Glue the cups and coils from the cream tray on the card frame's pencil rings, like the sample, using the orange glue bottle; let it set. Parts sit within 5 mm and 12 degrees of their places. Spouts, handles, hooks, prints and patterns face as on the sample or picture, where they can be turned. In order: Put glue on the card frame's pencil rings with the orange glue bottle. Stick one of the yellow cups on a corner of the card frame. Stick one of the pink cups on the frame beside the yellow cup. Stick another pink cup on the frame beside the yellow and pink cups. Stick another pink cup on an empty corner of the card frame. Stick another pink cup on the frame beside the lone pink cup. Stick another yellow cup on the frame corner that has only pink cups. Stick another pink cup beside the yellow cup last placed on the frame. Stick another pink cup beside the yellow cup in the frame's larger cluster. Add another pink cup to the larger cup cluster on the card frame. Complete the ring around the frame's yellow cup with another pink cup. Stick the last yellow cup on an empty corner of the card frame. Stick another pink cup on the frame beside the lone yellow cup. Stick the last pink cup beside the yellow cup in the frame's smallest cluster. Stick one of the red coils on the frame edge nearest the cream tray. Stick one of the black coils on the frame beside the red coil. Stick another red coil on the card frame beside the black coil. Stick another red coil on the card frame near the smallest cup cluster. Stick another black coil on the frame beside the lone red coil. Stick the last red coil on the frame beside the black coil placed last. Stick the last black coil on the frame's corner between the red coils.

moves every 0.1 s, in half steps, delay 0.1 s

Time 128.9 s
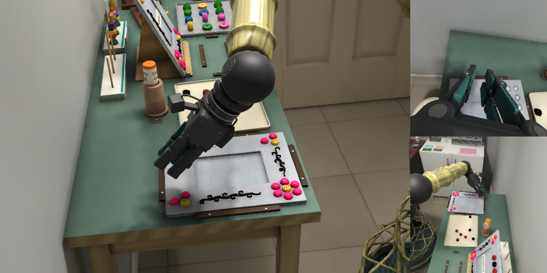C536 R472651448439579511517500598023e532568554

R525496611499510491500e527494599
R527500610499510491500e529496598
R527500610499512491500e533498597
R525502611499512491500e536502596
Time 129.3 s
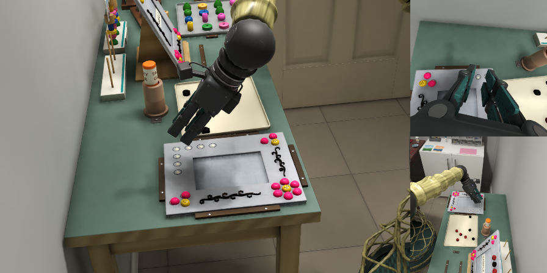C536 R478650472445582514525501597023e538567576

R525502611499510491503e540504595
R527502612499510491500e547506595
R527502612499510491500e551508595
R527502612499512491500e554512593
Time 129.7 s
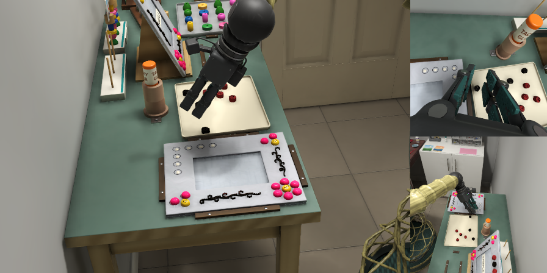C536 R483651496450585516531501595026e548569597

R527502612499512491500e556514592
R527506610499510491500e559520589
R526512607499510491500e561524585
R522526593499512491500e549528571
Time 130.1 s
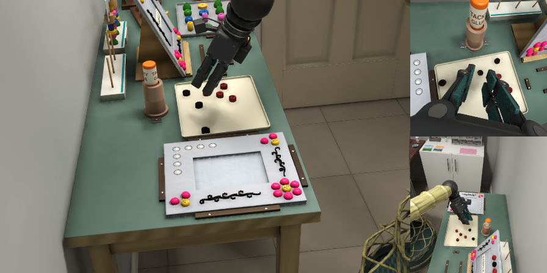C536 R489652520457588518539500592026e561573617

R516534573498510493500
R509538543497508495500
R504532520499506496500
R503518505
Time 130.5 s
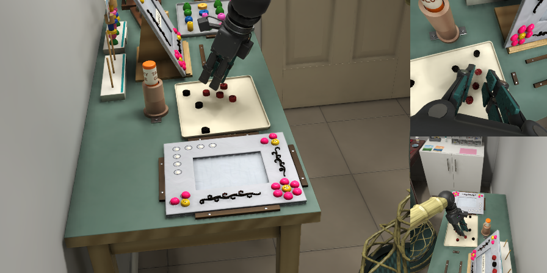C536 R491659531462590518544500590026e565578624

hold
hold
hold
R498510499
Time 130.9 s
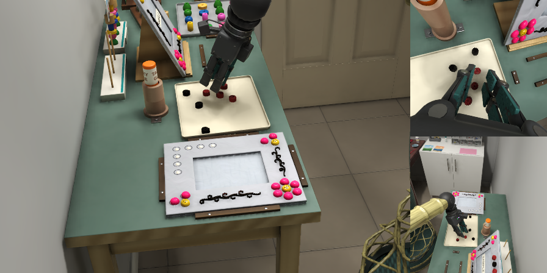C536 R491660531462591519544500590026e565578624

R496518499
R496522499
R498518499
R501512498
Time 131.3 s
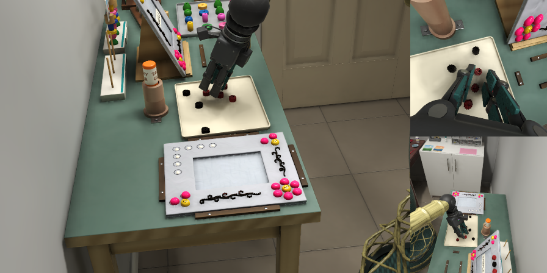C536 R491664531462591519544500590026e563580624

R501508498
R500506500
hold
R500502500500500500489
